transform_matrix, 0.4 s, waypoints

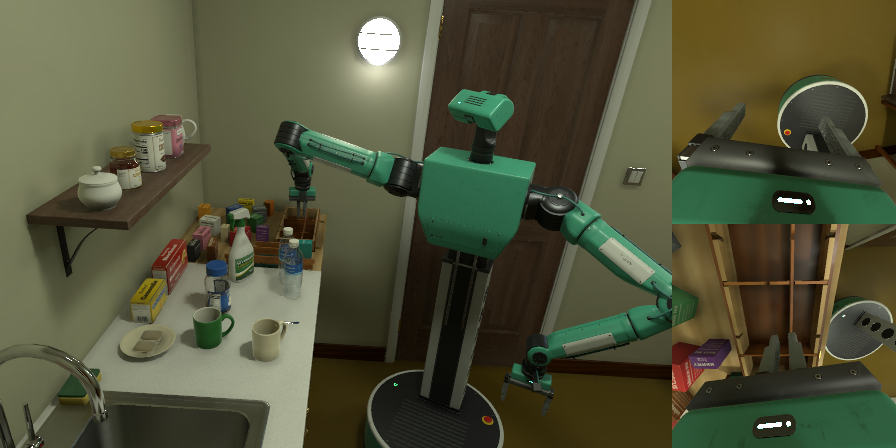R -62 -722 1008, 0 0 -100, -57 82 0, 14. L 289 299 740, 0 0 -100, 0 -100 0, 110. Base. Camera 1565 221 1804, -83 -39 -41, -45 89 6
right matrix: -0.819 -0.573 0.001 -0.062 -0.573 0.819 -0.003 -0.722 0.001 -0.003 -1.000 1.008; gripper: 0.014
left matrix: 1.000 0.000 -0.002 0.289 0.000 -1.000 0.002 0.299 -0.002 -0.002 -1.000 0.740; gripper: 0.110
base: 0.000 0.000 0.000

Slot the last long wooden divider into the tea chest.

right matrix: -0.461 -0.887 -0.004 0.042 -0.887 0.461 -0.003 -0.709 0.005 0.002 -1.000 1.011
left matrix: 1.000 0.000 -0.003 0.289 0.000 -1.000 0.001 0.299 -0.003 -0.001 -1.000 0.740
